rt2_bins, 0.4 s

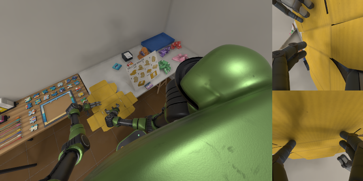R 496 -31 23, 73 5 -68, 0 100 7, 100, tips 0 -60 145, 12 57 146, -12 58 146. L 592 60 46, -7 -87 -49, 38 43 -82, 53, tips 0 38 145, 12 -33 146, -12 -33 146. Base. Camera 86 -39 925, 41 -30 -86, -59 -80 0

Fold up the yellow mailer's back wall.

0 128 128 128 128 128 128 53 128 128 128 128 128 128 128 128 128 126 128 133 128 126 126 179 128 126 128 128 128 128 128 128 128 128 128 128
